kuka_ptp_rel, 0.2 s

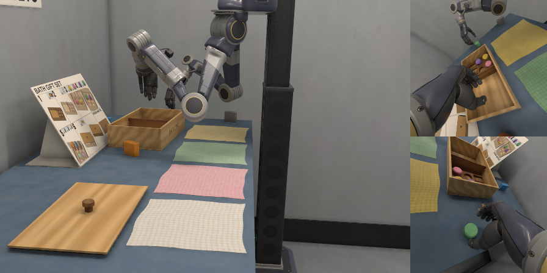R joints 83 16 -41 97 51 -111 -73, 332 -336 77, -11 9 -99, 63 77 0, 64, tips 15 7 125, 21 87 126, 4 86 126, -12 87 122, -27 88 109. L joints 41 33 -41 109 68 -115 -53, 372 141 202, 0 0 -100, 1 100 0, 30, tips 15 -24 124, 21 -69 125, 4 -69 125, -12 -70 121, -27 -72 109. Torso joints 636. Base. Camera 34 1750 475, 8 -96 -26, -100 -8 2

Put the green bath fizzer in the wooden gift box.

R: PTP_REL {A1 0.09, A2 -0.32, A3 0.01, A4 -0.56, A5 -0.46, A6 0.43, A7 -0.76}
R: GRIP(64.0)
